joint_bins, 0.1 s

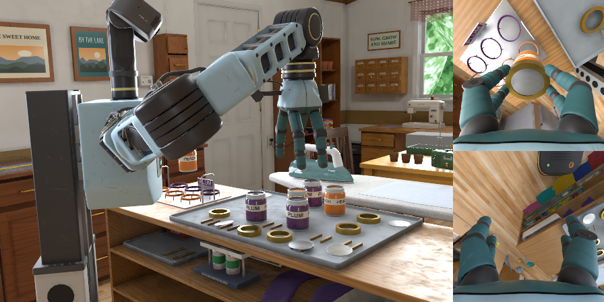R joints 129 76 -97 114 -68 114 132, 368 -329 316, 0 0 -100, 0 100 0, 112, tips 19 -66 131, 19 66 131, -19 66 131, -19 -66 131. L joints 106 116 -82 99 86 -114 66, 237 610 225, 0 0 -100, -11 -99 0, 49, tips 20 30 130, 19 -35 131, -19 -39 131, -19 36 131. Torso joints 699. Base. Camera 112 -1116 445, 15 98 -14, 99 -16 -4

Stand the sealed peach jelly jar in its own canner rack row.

128 129 128 129 128 127 128 255 128 128 128 128 128 128 128 128 128 128 128 128 119 132 121 131 130 144 128 77 128 128 128 128 128 128 128 128 128 128 128 128 129 128 128 128
